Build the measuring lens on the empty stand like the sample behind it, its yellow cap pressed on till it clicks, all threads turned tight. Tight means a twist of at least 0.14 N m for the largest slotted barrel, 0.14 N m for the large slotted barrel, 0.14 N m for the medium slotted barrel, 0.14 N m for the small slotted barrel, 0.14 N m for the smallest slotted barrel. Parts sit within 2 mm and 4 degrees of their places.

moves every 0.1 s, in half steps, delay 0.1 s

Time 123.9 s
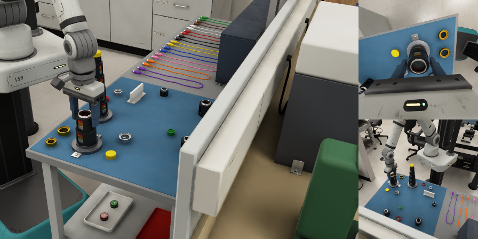C532 R444666504500600500413500549061e404535547

R508454516
R524468536
R538488548500496500490
R546508548500492500500
R544520536500482500500
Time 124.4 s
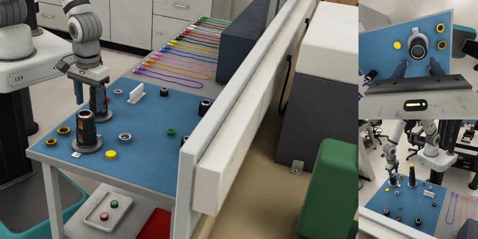C532 R448657510500600500412500548059e402531554

R538524524500472500500
R532522516500464500500
R528520510500460498500
R524520506500460498500
R522520504500460500500
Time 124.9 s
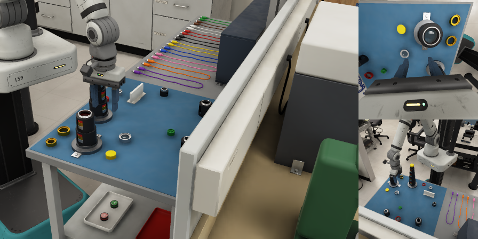C532 R457662516500600500403500525051e409534555

R522520504500460500500
R522520504500460500500
R520520500500462500500
R518520498500462500500
R518522500500460500500
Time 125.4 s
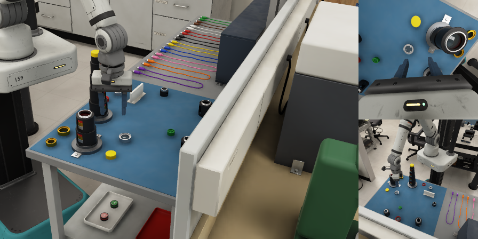C532 R463667517500600500400500491051e415538553

R520520498500460500500
R520522498500460500500
R520524496500462500500
R518526496500462500500
R520528494500460500500
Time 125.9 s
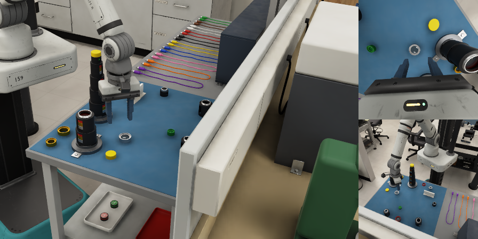C532 R467673517500600500410500457051e420542551

R518530494500464500500
R516530494500470500500
R510526496500478500500
R506520498
R502512500
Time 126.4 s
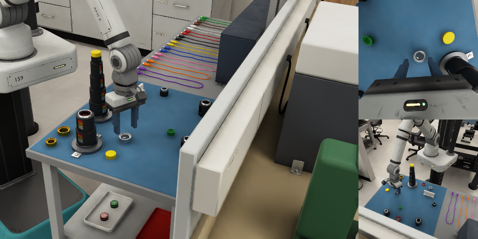C532 R472680515500600500425500434051e425548548

hold
hold
hold
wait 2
R496508496
R494514492
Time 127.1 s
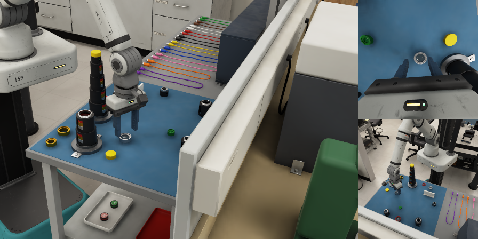C532 R472682515500600500426500433051e426549548

R494520490
R498520494
R498518498
R500512500
R500506500
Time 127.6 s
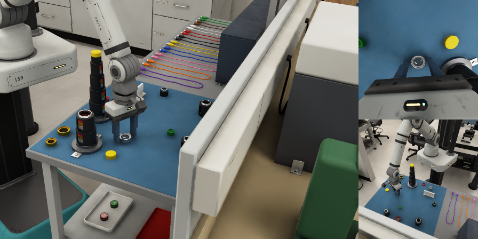C532 R471686514500600500426500433051e427552545

R500502500
hold
R500500500500500500475
hold
hold
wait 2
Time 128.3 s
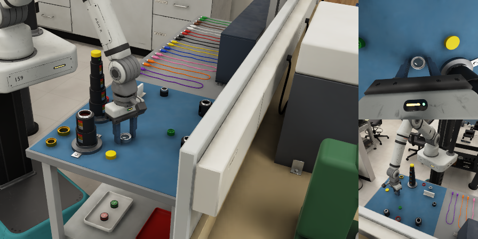C532 R471687514500600500426500433042e427553545

hold
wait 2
R498482500
R498462498
R492434488
R486416478
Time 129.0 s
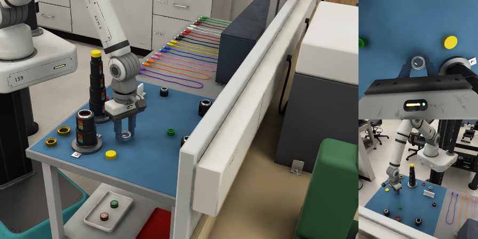C532 R471684514500600500426500433037e426551546

R472406464
R458406456
R438414456
R422424465
R412442483
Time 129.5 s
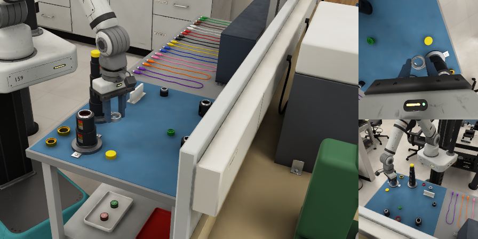C532 R463662505500600500426500433037e413539548

R414458499
R432482511
R456500514
R478512510
R492512504
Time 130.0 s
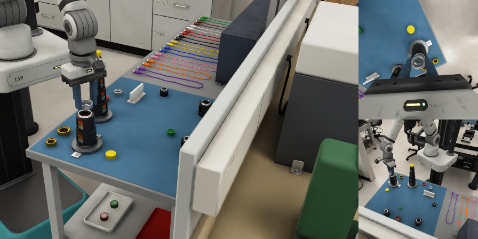C532 R445654504500600500426500433037e400530552

R498508500
hold
hold
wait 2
R502508500
R502516500498500500500
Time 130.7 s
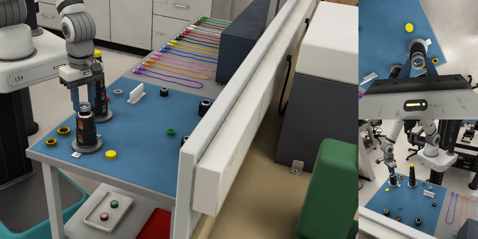C532 R444655504500600500426500433037e400531552

R500520500
R500516502
R500510500
R500506500
R500504500
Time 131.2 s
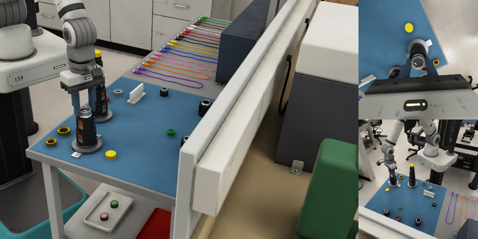C532 R444659504500600500426500433037e402532550

hold
hold
R500500500
hold
hold
hold
R500500500500500500510
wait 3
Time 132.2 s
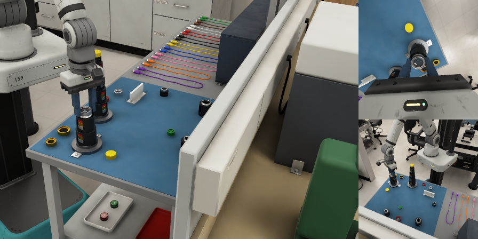C532 R444659504500600500426500433039e402532550

hold
hold
R500494500500500500504
R498482500
R494470506
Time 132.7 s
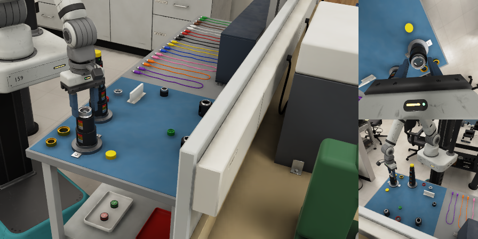C532 R444659504500600500426500433051e402532550

R480468516
R464482532
R444510546
R434542555
R436570554
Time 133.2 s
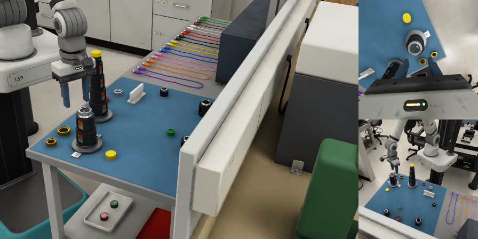C532 R436656511500600499426500433051e396527556

R446586546
R458592536
R470584524
R482566514
R492544506
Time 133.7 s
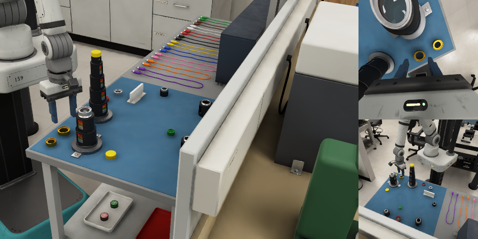C532 R425675519500600500426500433051e400532549

R498526504
R500514502
hold
hold
hold
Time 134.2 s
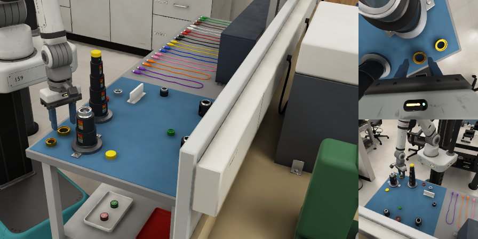C532 R423682520500600499426499433051e403536544

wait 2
R498508496
R498516492
R498522492
R500520496
R500516498
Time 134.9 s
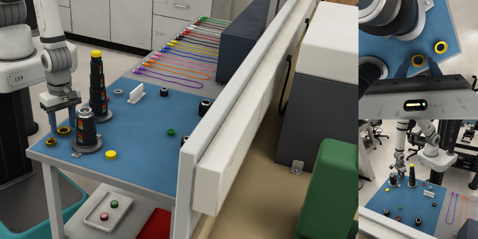C532 R423685519500600500426499433051e404538542

R500512500
hold
R500502500
hold
R500500500500500500475
hold
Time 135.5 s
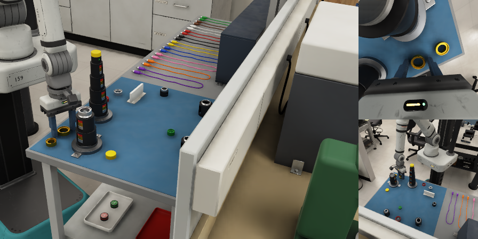C532 R423687519500600499426499433051e406540540

hold
hold
hold
hold
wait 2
R500482500
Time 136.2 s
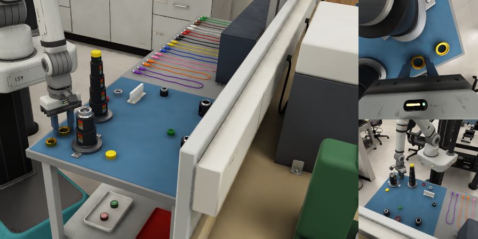C532 R423687519500600499426499433037e406540540

R502462498
R506432494
R512410490
R522394482
R532390476
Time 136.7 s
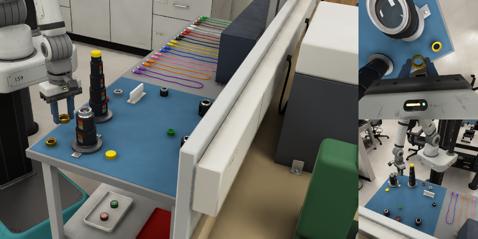C532 R425673517500600499426500433037e400532548

R542396466
R552406460
R562430454
R564456452
R550490460
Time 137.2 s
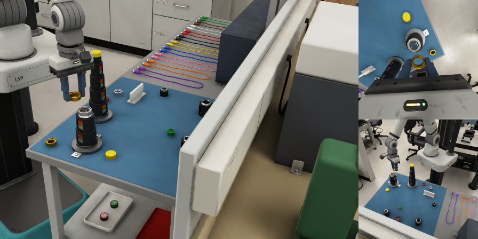C532 R438650509500600500426500433037e393525558

R532512474
R516520488
R506514496
R500508500
hold
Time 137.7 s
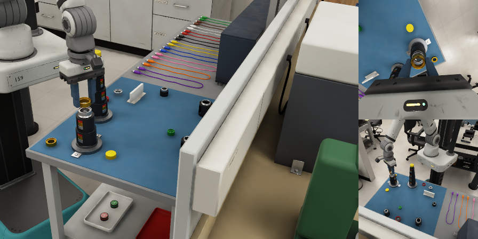C532 R444652504500600500426500433037e399529553

hold
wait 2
R500508500
R500516502
R500520502
R500516500
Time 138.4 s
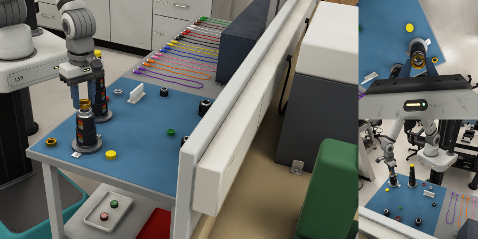C532 R444654504500600500426500433037e399530553

R500510500
R500506500
hold
hold
R500502500500500500510
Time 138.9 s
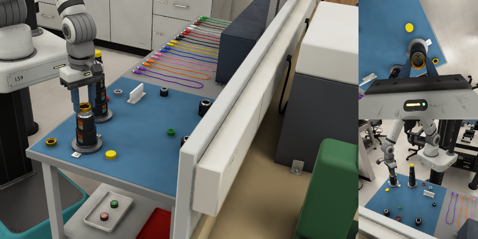C532 R444656504500600500426500433037e400531552

hold
hold
hold
R498492500500500500504
R500478500
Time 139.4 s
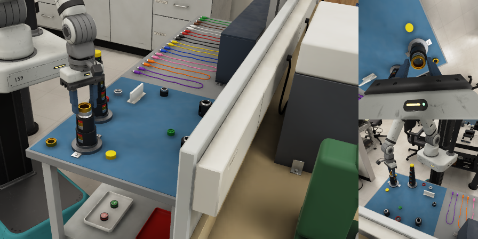C532 R444657504500600500426500433051e401531551

R508468502
R524466506
R550476510
R578490515
R598504519
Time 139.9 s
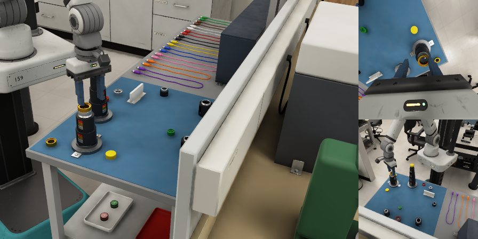C532 R450650506500600499426500433051e400529554

R606514521
R608522521
R606526521
R606530521
R606532521
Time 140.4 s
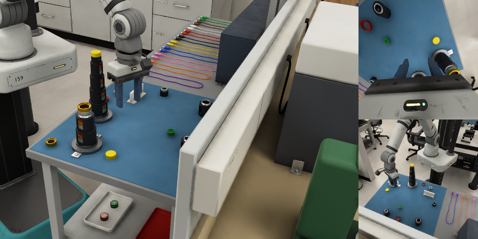C532 R477654512499600500426499433051e415538554

R606534521
R604534519
R602538519
R602540519
R602544521500500498500
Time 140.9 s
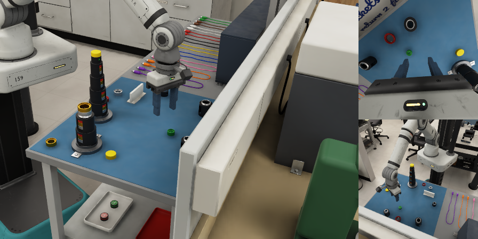C532 R503663518499600500426499433051e433552554

R600548519
R592550517
R578552515
R558548512
R536540508
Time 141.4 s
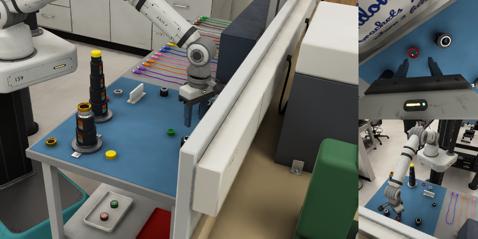C532 R525676523499600500426499433051e448574555

R518528502
R506520502
R502510500
R500504500
hold
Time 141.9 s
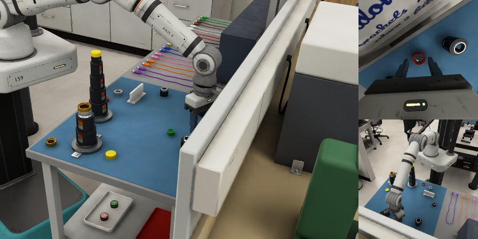C532 R529681524500600500426500433051e452582555

hold
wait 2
R498512500
R496524498
R494530498
R498522498
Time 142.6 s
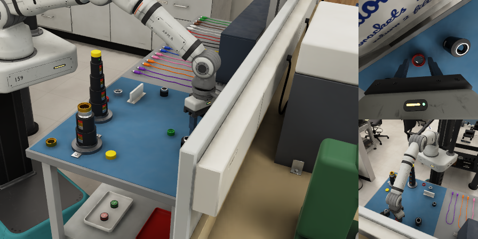C532 R528685524500600500426500433051e452583555

R500510500
hold
R500500500
R500500500500500500475
hold
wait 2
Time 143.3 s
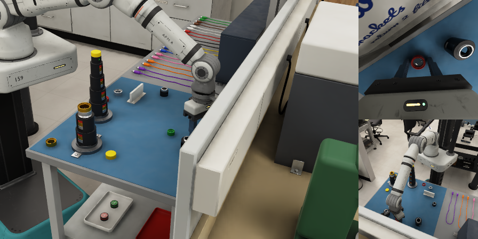C532 R528687524500600500426500433045e452585555

hold
hold
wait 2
R494486502
R484474502
R462458504
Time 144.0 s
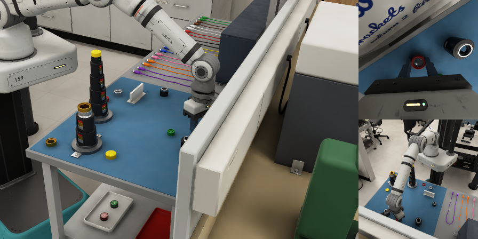C532 R528687524500600500426500433037e452584555

R436454506
R414446505
R400444501
R396446497
R394448495
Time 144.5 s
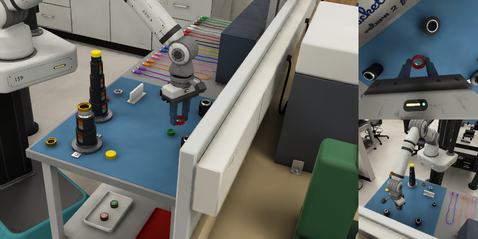C532 R509674524501600499426500433037e442563556

R392450491
R392450487
R392452481
R394452477
R394454475
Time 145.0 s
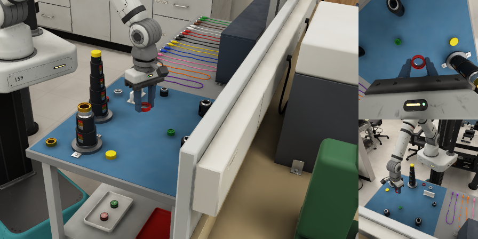C532 R482661520501600500426500433037e424543556

R394454471
R394456467
R396458463
R404466461
R414472461
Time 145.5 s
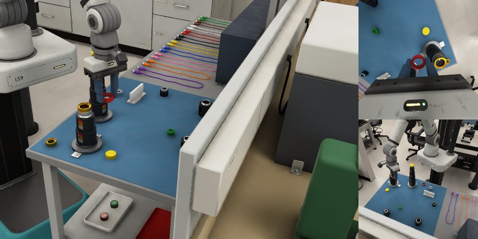C532 R456651511501600500426500433037e405531556

R434484467
R456494476
R478506488
R492510494
hold
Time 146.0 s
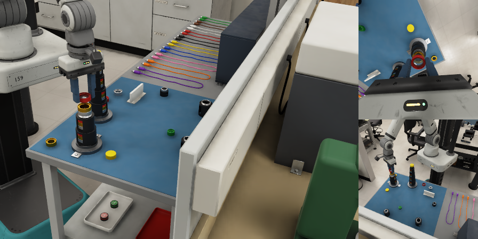C532 R444649504500600500426500433037e397528555

R500502500
hold
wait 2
R500510502
R500518502
R500520502
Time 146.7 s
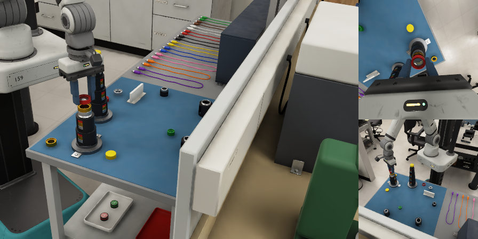C532 R444650504500600500426500433037e398528554

R500514500
R500510500
R500508500
hold
hold
R500500500
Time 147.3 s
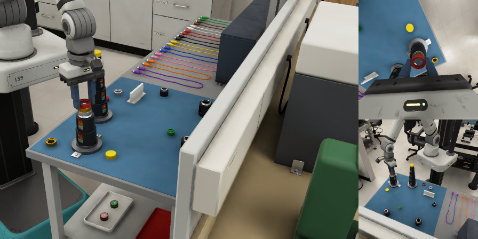C532 R444653504500600500426500433037e399530553

hold
hold
hold
R500500500500500500510
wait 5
R500494500500500500511
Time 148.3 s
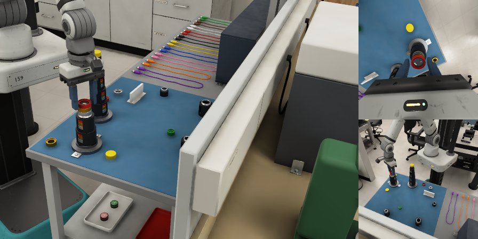C532 R444653504500600500426500433047e399530553

R500482500
R506470504
R522468512
R544474524
R568488537
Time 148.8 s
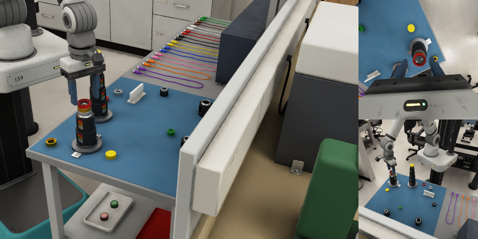C532 R445649505500600500426500433058e398528555

R588498549
R596510555
R600514555
R600520555
R600522555
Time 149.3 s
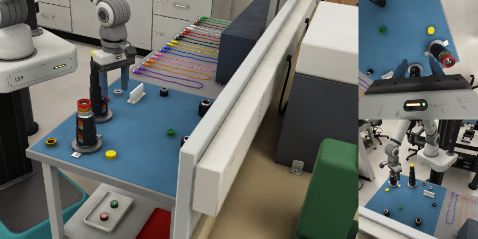C532 R466649517500600499426499433058e408531559

R598524555
R596526555
R598528555502500498500
R598528555
R598528553
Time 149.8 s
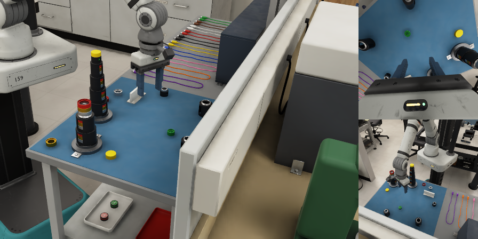C532 R490655532500600500426499433058e424540563

R596530553
R596532553
R596534553
R596534553
R592536553
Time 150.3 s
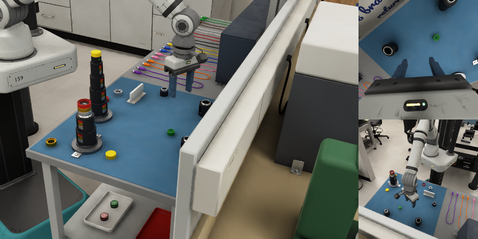C532 R514662547500600500426500433058e440554569

R584536547
R570534539
R550530528
R530522516
R512516508
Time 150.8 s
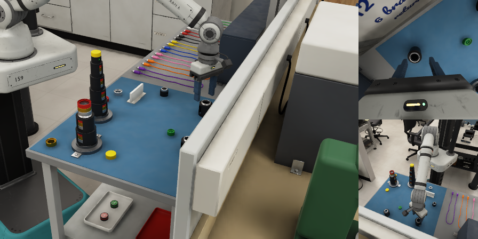C532 R532670558500600500426500433058e452571574

R504510502
R500506500
hold
hold
hold
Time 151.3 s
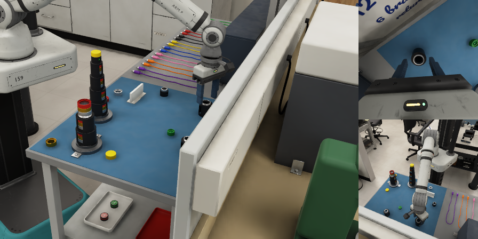C532 R535674559500600500426500433058e454573574

hold
R498512500
R498526500
R498540500
R498542500
R498534500
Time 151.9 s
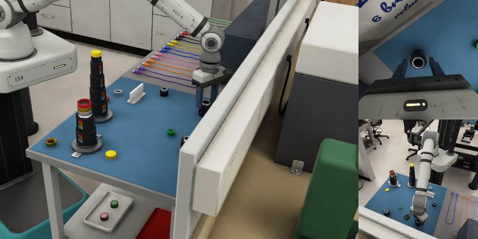C532 R535679559500600500426500433058e454576574

R500522500
hold
R500502500
hold
R498498500500500500475
R500498500
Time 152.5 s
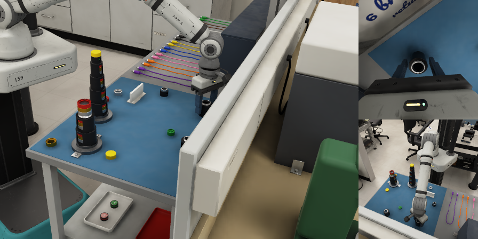C532 R535683559500600500426500433058e456578574

hold
R500500500
hold
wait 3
R494488500
R486476498
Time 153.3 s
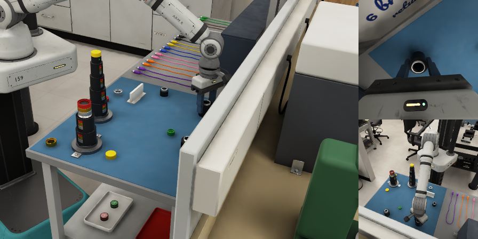C532 R535683559500600500426500433044e456578574

R466464490
R444458484
R422452477
R408450471
R402452465
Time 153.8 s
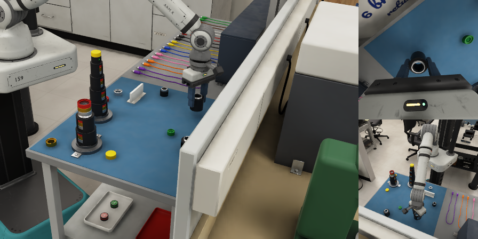C532 R527676557500600500426500433044e449565572

R402454463
R402454459
R402454457
R402456455
R404458453
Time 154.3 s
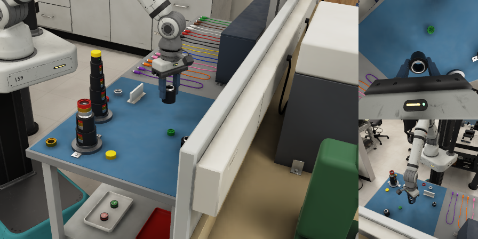C532 R500664545501600500426501433044e432546568

R406458449
R408458447
R408460445
R408460443
R410460441
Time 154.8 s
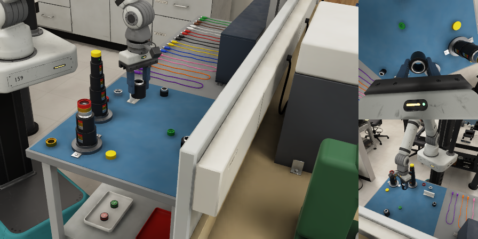C532 R477653532501600500426501433044e415533564

R410462439
R412464437
R413466435
R422470437
R432478441498500502500
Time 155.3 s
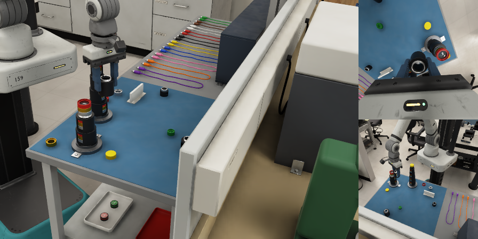C532 R455644515501600501426501433044e400527561

R450488452
R466496466
R482504482
R494508494
R500508500
